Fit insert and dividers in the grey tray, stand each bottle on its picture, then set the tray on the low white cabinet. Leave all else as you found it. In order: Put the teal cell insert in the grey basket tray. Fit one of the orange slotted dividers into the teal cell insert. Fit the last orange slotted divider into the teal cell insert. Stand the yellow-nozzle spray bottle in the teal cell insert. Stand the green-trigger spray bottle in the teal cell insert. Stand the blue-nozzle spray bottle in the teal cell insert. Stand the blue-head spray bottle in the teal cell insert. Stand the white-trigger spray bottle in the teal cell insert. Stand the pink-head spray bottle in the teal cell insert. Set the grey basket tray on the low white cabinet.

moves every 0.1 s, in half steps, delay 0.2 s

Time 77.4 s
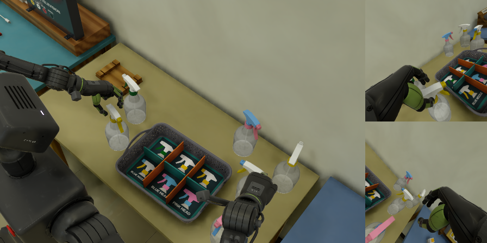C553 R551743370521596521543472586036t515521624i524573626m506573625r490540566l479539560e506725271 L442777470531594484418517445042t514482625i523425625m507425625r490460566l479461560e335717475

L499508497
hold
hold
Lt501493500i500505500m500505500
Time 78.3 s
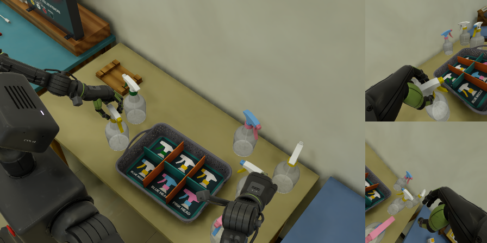C553 R551743370521596521543472586036t515521624i524573626m506573625r490540566l479539560e506725271 L442780470531594484418517445030t515475625i523430625m507430625r490460566l479461560e336717476

Lt500495500i500505500m500506500
Lt500495500i500505500m500505500
Lt500495500i500503500m500506500
Lt500496498m500502499
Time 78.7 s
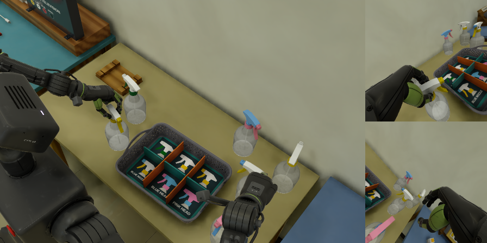C553 R551743370521596521543472586036t515521624i524573626m506573625r490540566l479539560e506725271 L442780470531594484418517445018t515470625i524436626m507437626r490460566l479461560e336717476

Lt500491497i499504499m499504498r500500498l500500498
Lt501485495i499507498m499506497r500500497
L497494501t501485495i499507497m499507497l501500497
L497472501t501484495i499508497r500500497l501499497
L500444500m500507497r500500497
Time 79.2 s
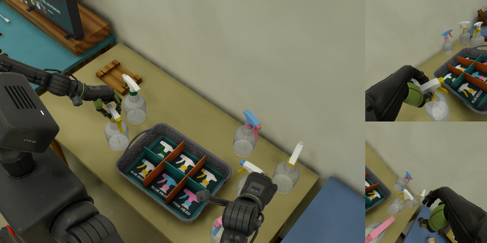C553 R551743370521596521543472586036t515521624i524573626m506573625r490540566l479539560e506725271 L442780470530594484418517445015t515468624i523437626m506438626r490460564l479461558e336717475

L501422498t501485496l500500498
L504406498500498500500r500500497l500500498
L509400494500496500500
L519402488500496500500t502485495i499507498r500499497l500499498e520470510
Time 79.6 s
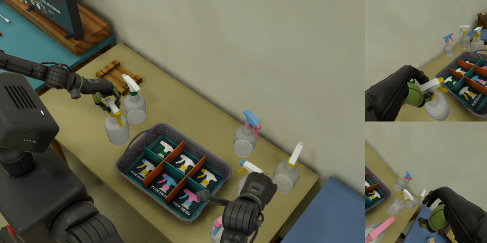C553 R551743370521596521543472586036t515521624i524573626m506573625r490540566l479539560e506725271 L443767470531594484418517445015t515468624i523438625m506438625r490460561l479460555e333715474

L543422477500490500500e559452530
L567444464499484502500e597442544
L582472455499482502500r500499498l500499498e626438543
L592488451498480499500
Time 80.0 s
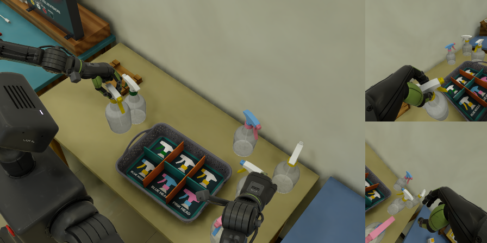C553 R551742370521596521543472586036t515521624i524573626m506573625r490540566l479539560e506725270 L450749466531594486422517440015t515468624i524438625m506438625r490459558l479460553e345706480

L593496450498478499500
L589498447498478499500r499498499l500499500
L588498449498478499500e652468487
L588500449500478500500e647472472
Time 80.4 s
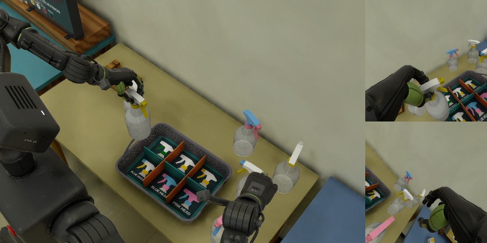C553 R551743370520596520543472586036t515521624i524573626m506573625r490540566l479539560e507725271 L470746456532594490432515428015t515468624i524438625m506438625r490459556l478459551e378696485

L588502449500480500500e641484459
L588506449498480499500e630494451
L587510451498480499500e620502443
L585516451499480502500e613512436
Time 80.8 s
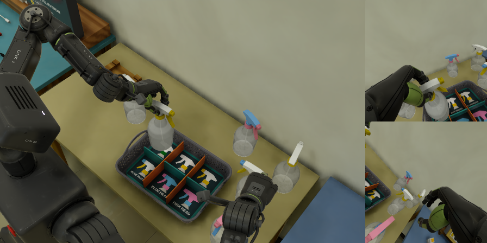C553 R551743369521596521543472586036t515521624i524573626m506573625r490540566l479539560e506725270 L491747446533594494445515418015t515468624i524438625m506438625r489457556l478458551e409691477

L584522453500480500500e606518429
L584526453498480499500e597526424
L579530457498480499500
L570530459500482500500e575558429
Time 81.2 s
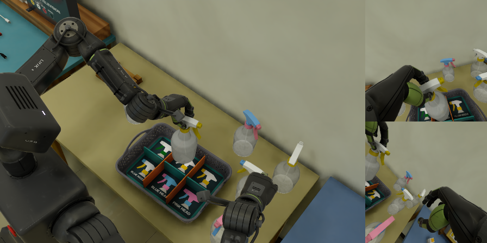C553 R551743369520596520543472586036t515521624i524573626m506573625r490540566l479539560e506725271 L511751435533594499458513410015t515468624i524438625m506438625r489457556l478458551e432695462

L552524469501488498500e556562445
L536516480499492497500e532548464
L516506493e517528480
L501500498500498500500
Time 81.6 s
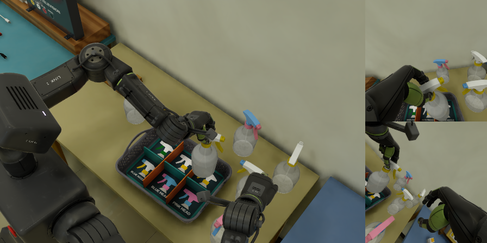C553 R551743369520596521543472586036t515521624i524573626m506573625r490540566l479539560e507725271 L526758428532595502469513406015t515468624i524438625m506438625r489457556l478458551e444706450

hold
hold
hold
hold
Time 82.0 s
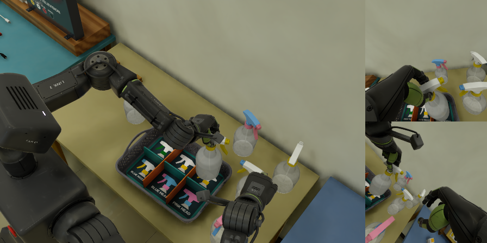C553 R551742370521596521543472586036t515521624i524573626m506573625r490540566l479539560e507725271 L527759427532595503471512405015t515468624i524438625m506438625r489457556l478458551e445707449

L496496502
hold
hold
hold
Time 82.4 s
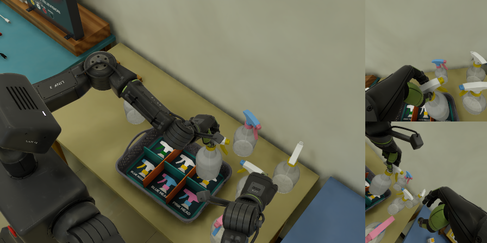C553 R551743369520596521543472586036t515521624i524573626m506573625r490540566l479539560e507725271 L527759427532595503471513405015t515468624i524438625m506438625r489457556l478458551e445707449

hold
L497520505e500532504
L499544509e501564506
L500558507e499580502
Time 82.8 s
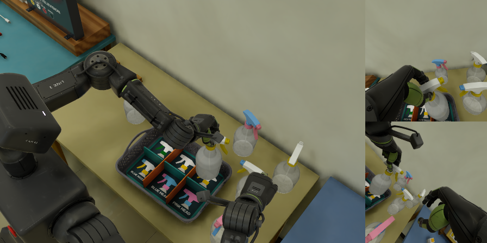C553 R551743369520596521543472586036t515521624i524573626m506573625r490540566l479539560e507725271 L527759428532595503470513405015t515468624i524438625m506438625r489457556l478458551e445710450

L499560502e498578496
L497556501e498568492
L497546498499500497500e495558492
L497532498
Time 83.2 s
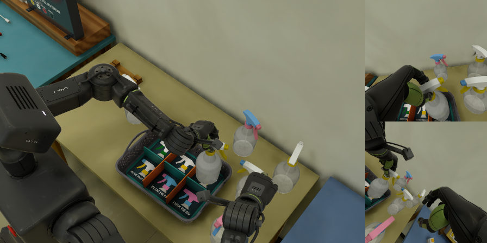C553 R551743370520596520543472586036t515521624i524573626m506573625r490540566l479539560e506725271 L527772429532595503470512405015t515468624i524438625m506438625r489457556l478458551e444726450

L496520500t501489497i499506499m500506498
L497508501t500496499i500502499m500502499
Lt500501500i500499500m500499500
Lt500503500i500497500m500497500
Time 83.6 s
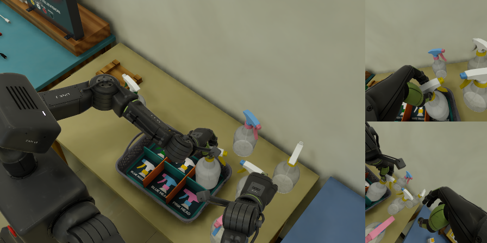C553 R551743369520596521543472586036t515521624i524573626m506573625r490540566l479539560e506725271 L527779429533594502471513405015t515468624i523438626m507438625r489457556l478458551e443731449

Lt500505500i500495500m500495500
Lt500508500i500492500m500492500r500502504l501502503
Lt500506500i500495500m500494500r500501504l500501503
L496498500t500503500i500498500m500497500r500502507l500501504
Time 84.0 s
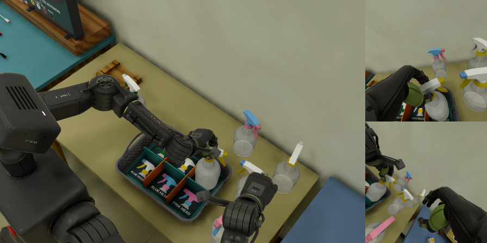C553 R551743369520596521543472586036t515521624i524573626m506573625r490540566l479539560e507725271 L528779429533594502471512405023t515473625i524434625m507434625r489457556l478458551e443731449

L496492500r500500504l500501502
L497468501r500500503l501502504
L496438502t500505500i500495500m500495500r500500502
L490418508502502501500r500500502l501501503
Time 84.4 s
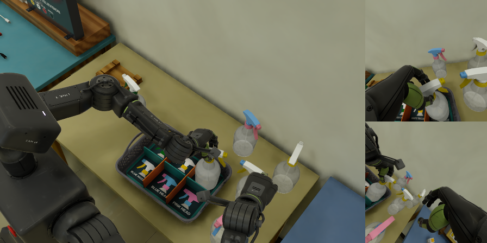C553 R551743369520596521543472586036t515521624i524573626m506573625r490540566l479539560e506725271 L527778429533595502471513405032t515477625i524430625m507430625r490459563l478460555e443730450

L478414520503504502500t500504500r500500502e492450524
L455442545507508504500l500500502
L436476568510512504500r500501501
L426494581511514505500
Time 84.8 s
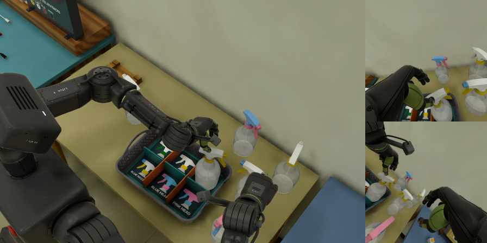C553 R551743369520596521543472586036t515521624i524573626m506573625r490540566l479539560e507725271 L524762432532595503468514406041t515481625i524425625m507425625r490459565l479461559e440722457

L423498582513514506500l501500500e424488573
L425498578512514507500e417482568
L426498577510514506500e412486561
L425500578510514506500e408494553
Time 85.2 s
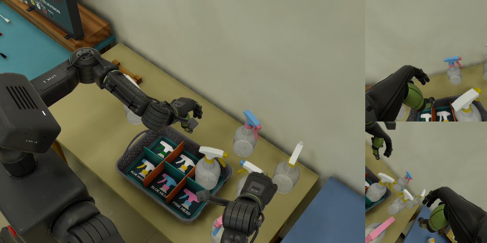C553 R551743370520596521543472586036t515521624i524573626m506573625r490540566l479539560e506725271 L508760450529595509458521412042t515482625i524425625m507425625r490460566l479461560e422719473

L425498578513514506500e402494547
L424500580513514506500e397492540
L426502581511514505500e393492532
L427506579511514505500e391492524
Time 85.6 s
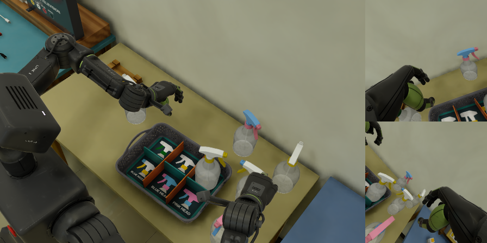C553 R551743369520596521543472586036t515521624i524573626m506573625r490540566l479539560e506725270 L492760467526596514447526419042t515482625i524425625m507425625r490460566l479461560e400718484

L425510578512514507500
L425508578510514506500
L425512578511514505500
L427516575511514505500
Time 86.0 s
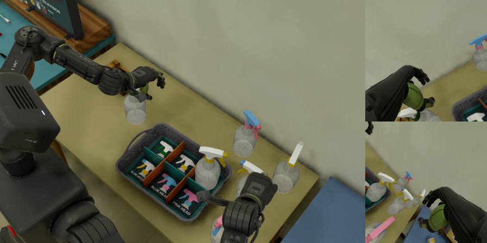C553 R551743370520596521543472586036t515521624i524573626m506573625r490540566l479539560e506725270 L475762484523595520438530428042t515482625i524425625m507425625r490460566l479461560e375717487

L433518569511512505500e414496486
L446514556510510504500
L464508539505508503500
L481504519
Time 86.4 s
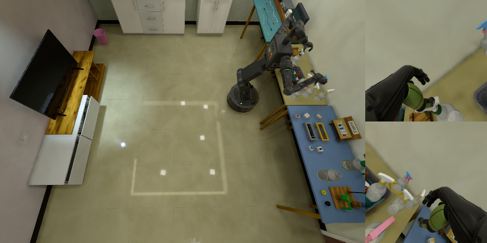C568 R886841507529596499592472527036t515521624i524573626m506573625r490540566l479539560e783823472 L920864662534594501406533508042t515482625i524425625m507425625r490460566l479461560e838815728

hold
hold
hold
L498498501
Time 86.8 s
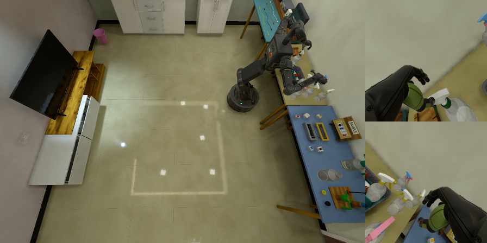C568 R886841507529596499592472527036t515521624i524573626m506573625r490540566l479539560e783823472 L921865667534594502406533512042t515482625i524425625m507425625r490460566l479461560e835815729

hold
L496512499
L493536498499498498500
L493550498
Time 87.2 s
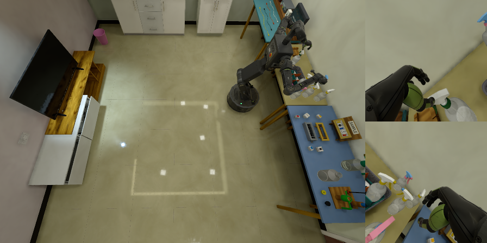C568 R886841507529596499592472527036t515521624i524573626m506573625r490540566l479539560e783823472 L921866667534594502406533511042t515482625i524425625m507425625r490460566l479461560e836816729

L496552499
L496542499
L498526501
L498512501
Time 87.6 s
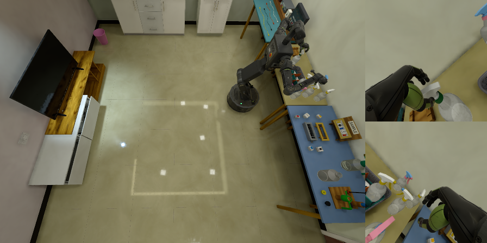C568 R886841507529596499592472527036t515521624i524573626m506573625r490540566l479539560e783823472 L920877667535594502407534511042t515482625i524425625m507425625r490460566l479461560e837820728

hold
hold
Lt500494500i500505500m500505500
hold
Li500505500m500505500
